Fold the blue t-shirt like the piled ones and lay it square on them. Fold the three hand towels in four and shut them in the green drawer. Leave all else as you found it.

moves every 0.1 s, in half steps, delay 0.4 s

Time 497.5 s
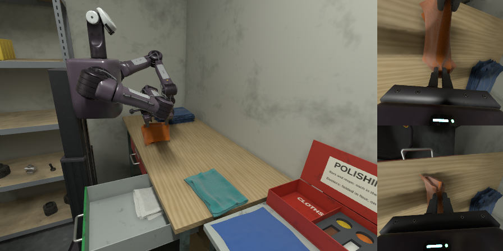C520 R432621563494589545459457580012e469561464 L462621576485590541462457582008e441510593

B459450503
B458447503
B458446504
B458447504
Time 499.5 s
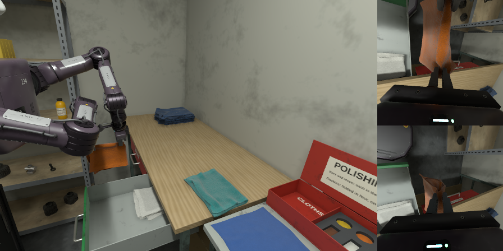C520 R382620475493589545456457579012e422561379 L411621490483590540459457580008e390510506

hold
hold
hold
L498498498500500500500
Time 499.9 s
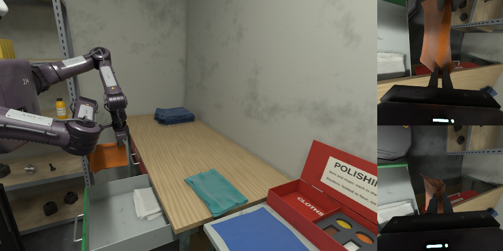C520 R381620475493589545456457579012e422561379 L411620489484590540459457580008e390510506

hold
R499502496 L498502498
R498514498e500514500 L498512498e503516496
R498530498e500532500 L498528498e503532496
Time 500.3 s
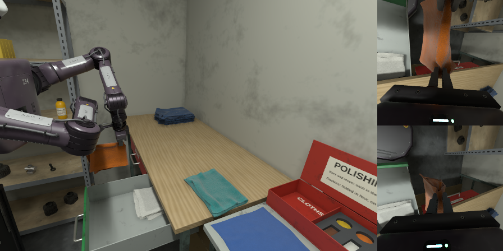C520 R381620475493589545456457579012e422561379 L411620490484590540459457580008e390510506

R498542498e500544498 L498542498e505544497
R498550498e498546498 L498550498e507550495
R498546498e500544498 L498546498e505548497
R498540498e500542500 L498540500e502544498
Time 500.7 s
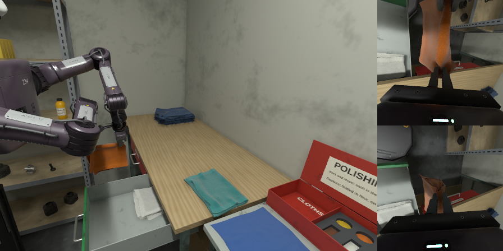C520 R381622475493589545456457579012e422562379 L411622489484590540459457581008e390511506

R498538498e500540500 L498538500e502542498
R498538498e500540500 L498538498e505542497
R498536498e500540500 L498538498e503542496
R498536498e502540500 L498536498e502542498
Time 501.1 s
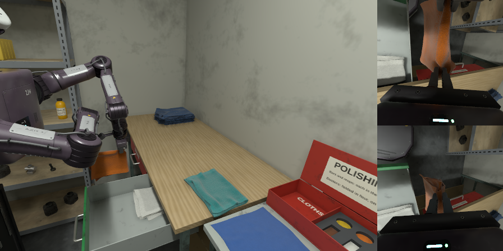C520 R381633475493589545456457579012e422572378 L411632489483590540459457581008e390521505

R498528498e502536500 L498528498e498536500
R498514498e502522500 L498514498e498522500
hold
R496498497
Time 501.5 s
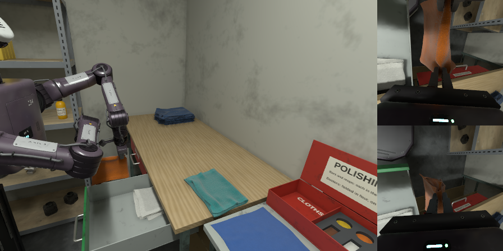C520 R381641475493589545456457579012e422581378 L411641489484590540459457581008e390530505

hold
hold
hold
L498498500
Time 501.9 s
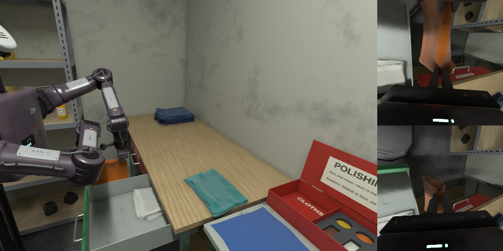C520 R381645475493589545456457579012e422586379 L411645489484590540459457581008e389535506

hold
hold
hold
hold
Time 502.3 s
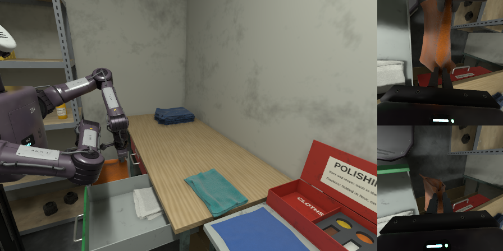C520 R381645475493589545456457579012e422586379 L411645489484590540459457581008e389535506

hold
hold
hold
hold
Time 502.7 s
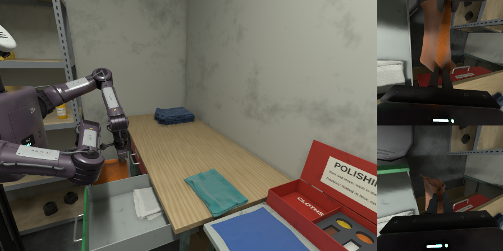C520 R381645475493589545456457579012e422586379 L411645489484590540459457581008e389535506

hold
hold
hold
hold
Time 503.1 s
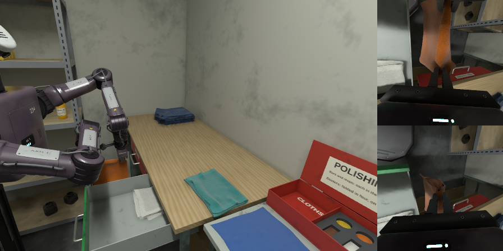C520 R381645475493589545456457579012e422586379 L411645489484590540459457581008e389535506

R499500496
R497500495502500500500 L501500496504500501500
R497504493504500501500 L501504494
R498506491504500503500e498522481 L502506490506500501500
R500508488504500503500e495532475 L502506488508502502500
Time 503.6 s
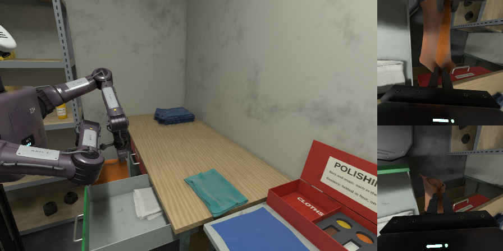C520 R381645475493589545456457579012e422586379 L411645489484590540459457581008e389535506

R501508486506500501500e498530471 L503508486508502502500e528500463
R501508484508498502500e502522468 L505508485508500502500e531498457
R502510482505498503500 L505508483508500502500e529502455
R504510480505500503500 L508510481507500504500
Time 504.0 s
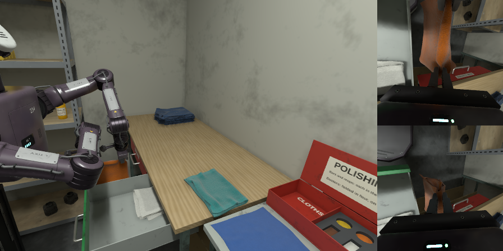C520 R381647474491588547457455578012e422589376 L412647488483589542460454580008e392536504

R506510479505500503500 L508510479507500504500
R509510475505498503500 L511508476506500501500
R510510471505498503500 L512508472506500501500e526508452
R510508469 L512508472e525502444
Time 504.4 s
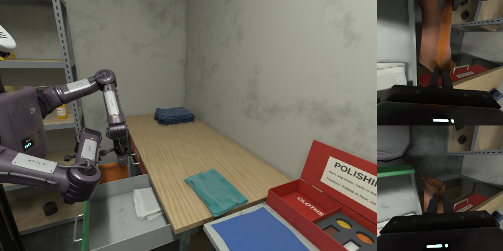C520 R382649470490586550457451575012e422594369 L413649485481586547461450577008e397536496

R511508467502500500500 L512508470504502501500e520504453
R511508467502500500500 L512506472e515512464
R511508467 L512506470e514516468
R511508467 L514506468e514518470
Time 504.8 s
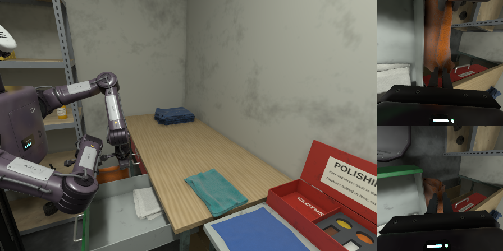C520 R385651465488584554457447573012e423596360 L415651480480584550462446575008e403538487

R511508467 L514508468e512516470
R510510469 L512510472
R510514471 L511512474
R509518473498500500500 L511518474498500498500
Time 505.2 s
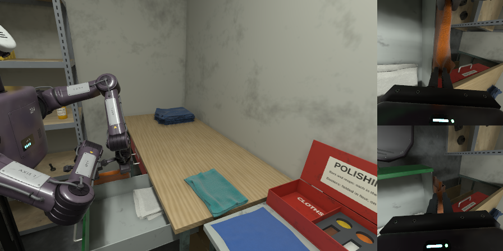C520 R388653459488583555458446573012e424597352 L418653473480584551463445575008e406540479

R509524473496500499500 L511522476
R507526473496500499500 L509524477498500500500
R507528475496500499500 L509526477498500500500
R507528477 L511528478498500498500
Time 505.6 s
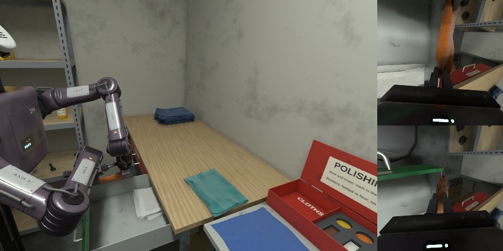C520 R391656452488583555458446573012e424597344 L421656467480584551463446575008e409543474

R507530477496500497500 L510528480
R507530477e499498485 L508526481498500498500
R506528479 L508526481
R506526481498500500500 L508526481498502498500
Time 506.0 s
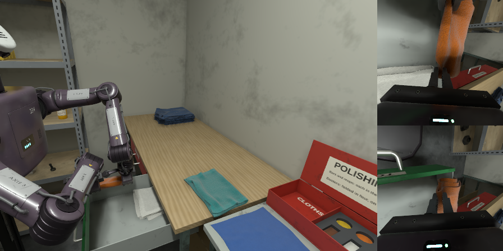C520 R393662447489584553458448574012e423598339 L424662461480585549462447576008e410548470

R506528479496500499500 L507526483
R506528481496500499500 L507526483498500498500
R505528483 L507526483496500499500
R506526481498500500500 L507524483
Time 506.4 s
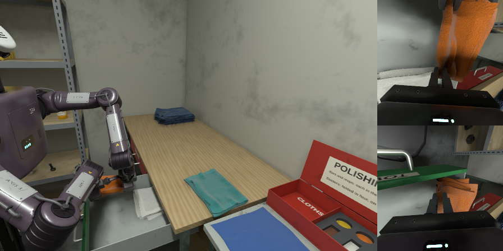C520 R395668443490585552457449575012e423598335 L426668457481586548461449577008e411553465

R504524480498500500500 L505522483498500498500
R504524480 L505520483
R506522481498500500500 L508520481
R506522479 L508520481
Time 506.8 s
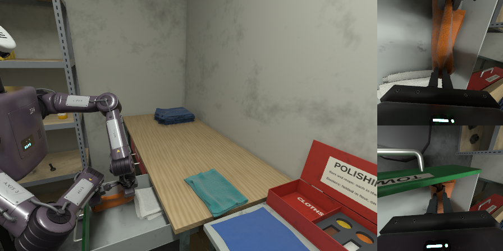C520 R397674439490586550457451576012e421599332 L428674453481587546462450578008e412559462

R506520479498500500500 L508520481498500498500
R506520481e500494492 L507518483e496526487
R505518483498500500500 L507516483e494530489
R505514485 L507512485498502500500e496528487
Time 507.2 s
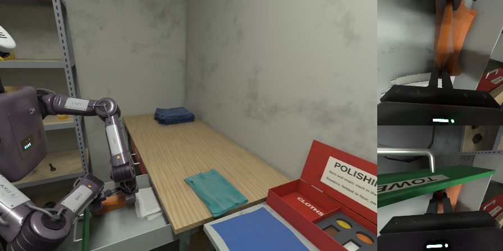C520 R399679435491586549457452576012e420600329 L430679449482587546461451578008e412563457

R503512484498500500500 L504510489e496520491
R500510488 L502508492
R499506494498500500500 L501504496
hold
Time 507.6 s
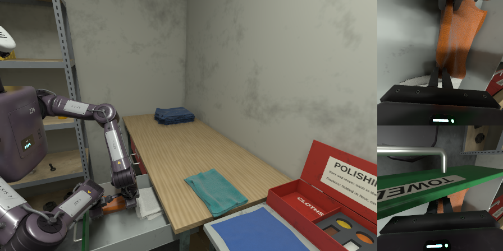C520 R401683431491587549457452577012e419599326 L432683445482587545461452578008e411569454

R498502500 L500500500
hold
hold
hold
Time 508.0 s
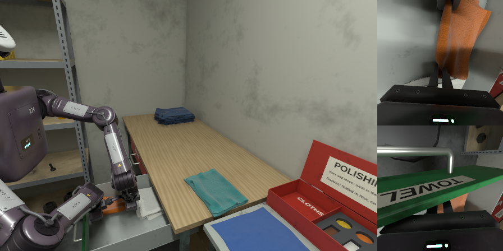C520 R402685429491587548457453577012e419599324 L432685443482588545461452579008e410572452

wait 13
L500500502500500498504
L499498504
R496500501498500500510 L497498504498500500510
R496498501498500500504 L499498504498500500507
R498498502498498500517 L499498504498500498520
R500498502 L498496502
R498496502498500500518 L498494502498500498512
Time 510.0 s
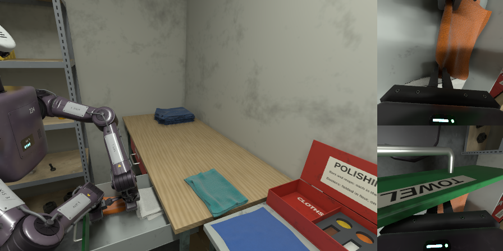C520 R402685429491587548457453577012e419599324 L432685443483588545461452579008e410572452

R498494498 L498494500
R501494496500500500514 L501494496500500500515
R503494495 L501494494
R504492493498500498500 L502492492498500500500
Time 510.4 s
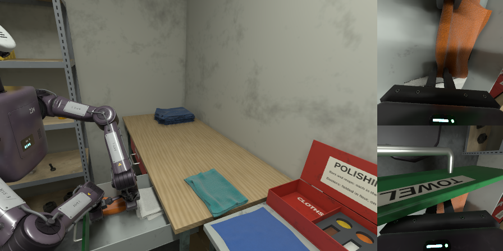C520 R402684429491588547456454577017e419599325 L433684443483588544461453579016e411571453

R504488491496500497500 L502486490496500499500
R506482489496500497500 L504482489496500497500
R507478487495502497500 L505478487495500497500
R507474487 L505474487
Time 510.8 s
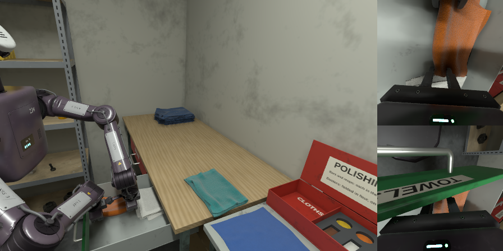C520 R402683428491588547457454577031e419598324 L433683442484588544461453579031e411570453

R507470487496500499500 L504470489494500499500
R504470489494500499503 L504468489494500499503
R502468492490502498500 L505468493493500496500
R501466494488502498505 L503466495491500496505
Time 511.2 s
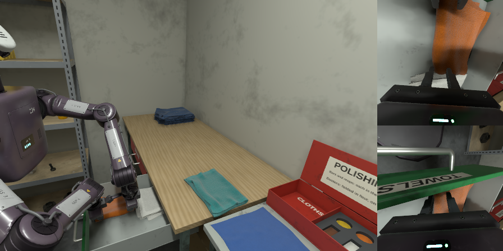C520 R404680425493589545456457579031e420596323 L434680440485590541460456581031e411567454

R501464496489500496500 L505462497488500498500
R499460496488500498504e523476529 L505460497488500498504
R499458496486502497500 L507458495486500497500
R499458496486502497500 L507458497487500495500
